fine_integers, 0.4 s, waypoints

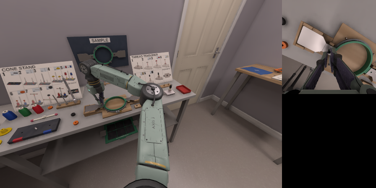R 701 337 56, 0 0 -100, 84 -54 0, 8. Base. Camera 243 10 481, 80 9 -59, 11 -99 0
70077,33734,5580,-27575,-15009,-38,772,0,0,0

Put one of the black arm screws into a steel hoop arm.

70104,33636,4631,-27581,-14998,-35,648,9,7,0
